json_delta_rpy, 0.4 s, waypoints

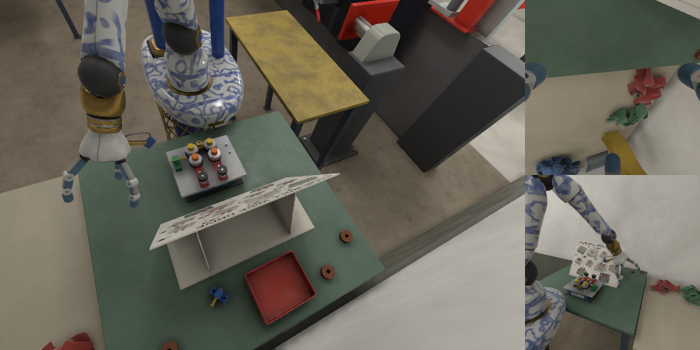R 460 -300 179, 42 -34 -84, 82 -26 51, 130, tips 0 -73 147, 63 37 147, -63 37 147. Base. Camera 823 -149 725, -42 31 -85, 42 90 12

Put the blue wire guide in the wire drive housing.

{"arm": {"position": {"x": 24.3, "y": -9.7, "z": 10.7}, "rotation": {"roll": -10.7, "pitch": 3.7, "yaw": 30.4}, "grip": 0.92, "thumb": {"thumb_x": 0.0, "thumb_y": -0.7, "thumb_z": 0.0}, "index": {"index_x": 0.2, "index_y": 0.2, "index_z": -0.1}, "middle": {"middle_x": -0.3, "middle_y": 0.2, "middle_z": -0.1}}}
